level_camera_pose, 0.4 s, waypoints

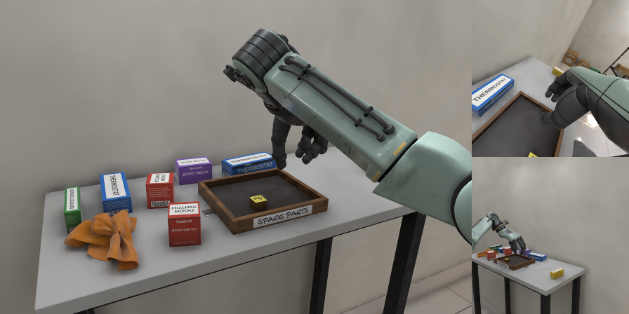R 121 242 659, -5 96 27, 84 -11 53, 38, tips 20 28 149, 31 85 150, 8 85 150, -13 48 80. Camera 339, 0 35 94, 100 -1 0
R530561415495596527584489553038t500500500i500500500m500500500r500500500

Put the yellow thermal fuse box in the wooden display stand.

R565562436501599514590493543038r500500501
